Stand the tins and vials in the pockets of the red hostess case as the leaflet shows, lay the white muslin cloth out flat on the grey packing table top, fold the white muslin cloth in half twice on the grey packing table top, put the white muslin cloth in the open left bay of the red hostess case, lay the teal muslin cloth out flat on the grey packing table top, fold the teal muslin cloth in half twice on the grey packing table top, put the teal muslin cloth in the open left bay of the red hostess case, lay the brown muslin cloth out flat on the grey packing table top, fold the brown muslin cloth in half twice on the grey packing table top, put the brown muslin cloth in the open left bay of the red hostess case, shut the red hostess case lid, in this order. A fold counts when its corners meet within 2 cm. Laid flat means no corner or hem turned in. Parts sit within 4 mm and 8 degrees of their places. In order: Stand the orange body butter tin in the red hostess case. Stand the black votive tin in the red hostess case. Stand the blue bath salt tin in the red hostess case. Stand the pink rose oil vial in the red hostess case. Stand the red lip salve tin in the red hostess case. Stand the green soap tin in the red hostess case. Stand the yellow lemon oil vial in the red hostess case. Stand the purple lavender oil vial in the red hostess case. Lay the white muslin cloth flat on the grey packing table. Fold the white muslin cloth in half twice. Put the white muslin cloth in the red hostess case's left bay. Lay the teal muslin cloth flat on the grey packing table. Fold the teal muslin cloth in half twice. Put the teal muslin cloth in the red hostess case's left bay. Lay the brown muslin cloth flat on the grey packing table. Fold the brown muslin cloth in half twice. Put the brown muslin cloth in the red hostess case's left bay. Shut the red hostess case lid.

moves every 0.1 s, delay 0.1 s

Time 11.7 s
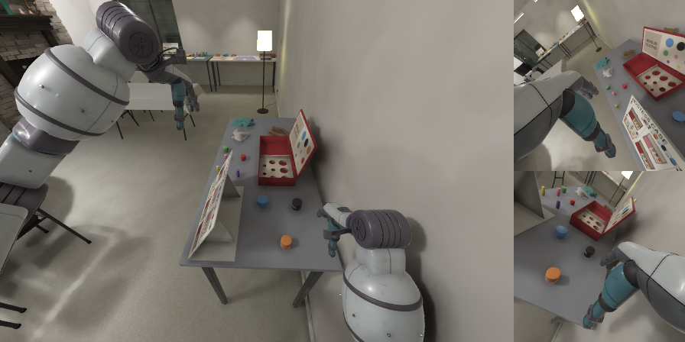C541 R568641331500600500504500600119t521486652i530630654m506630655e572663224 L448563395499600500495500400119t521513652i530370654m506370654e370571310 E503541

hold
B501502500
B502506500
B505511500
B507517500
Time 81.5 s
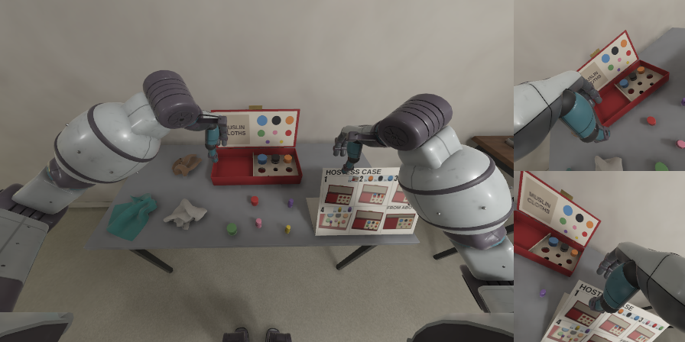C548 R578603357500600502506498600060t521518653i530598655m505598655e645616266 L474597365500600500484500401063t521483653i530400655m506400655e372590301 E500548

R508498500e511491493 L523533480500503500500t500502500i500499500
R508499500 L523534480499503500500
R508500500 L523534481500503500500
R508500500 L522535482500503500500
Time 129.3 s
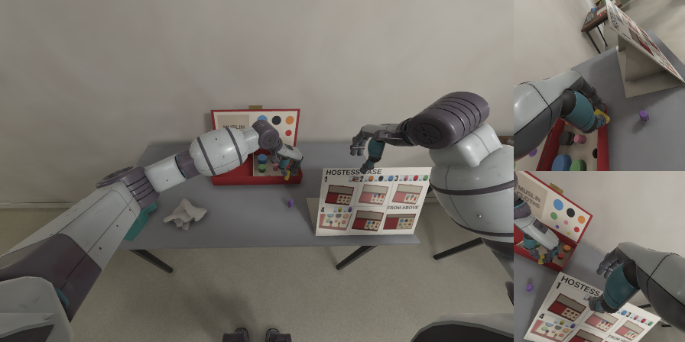C548 R593601356500600502506498600060t521518653i530598655m505598655e654609255 L543648385500600500405499468007t522456653i530427655m505430654e417600325 E500548

L501509537500505499500
L501517531
L501526522
L500530511
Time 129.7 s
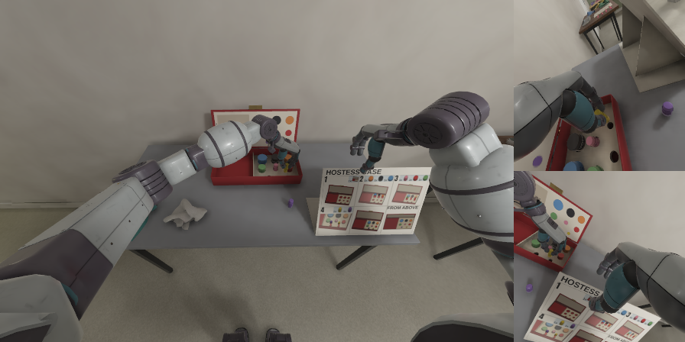C548 R593601356500600502506498600060t521518653i530598655m505598655e654608256 L543652398500600499403500474007t522456653i530427655m505430654e426598329 E500548

L500526504e505507497
L500519500
L500514499
Lt500495499i499503499m501501500
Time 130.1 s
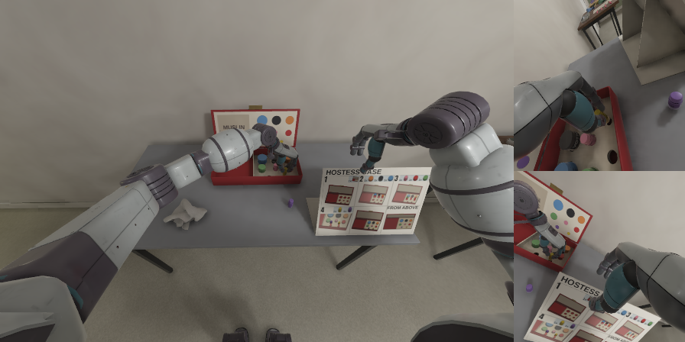C548 R593601356500600502506498600060t521518653i530598655m505598655e654609256 L544664402500600500403500474007t522456653i530427655m505430654e430601328 E500548

L500503500
L500499500501500500500
hold
hold
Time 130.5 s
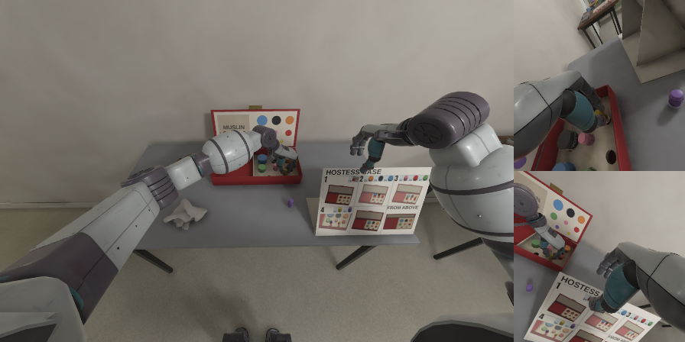C548 R593602356500600502506498600060t521518653i530598655m505598655e654609255 L544665401500600500403500474008t522456653i530427655m506429655e430602327 E500548

L499501502
L500502504
L500503503
L500503501
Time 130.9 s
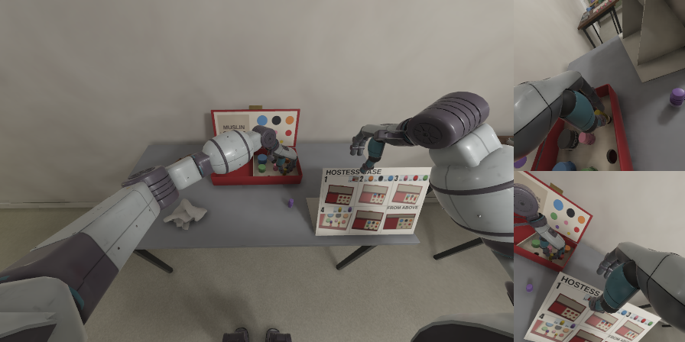C548 R593602356500600502506498600060t521518653i530598655m505598655e654609255 L544666402500600500404500474008t522456653i530427655m506429655e430603327 E500548

L500502500
hold
hold
L501501500
hold
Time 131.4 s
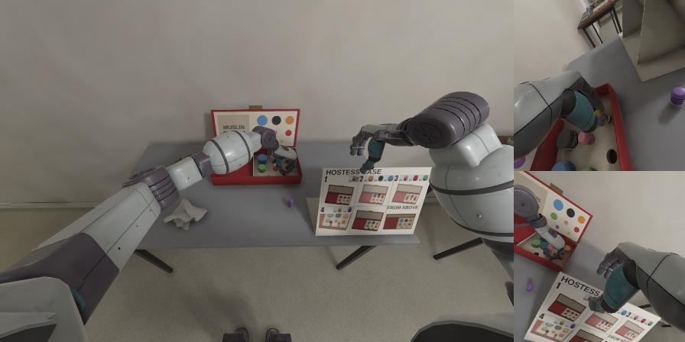C548 R593601356500600502506498600060t521518653i530598655m505598655e654609256 L543666403500600500404500474008t522456653i530427655m506429655e431603327 E500548

L501502499
hold
L500503500
L500503500
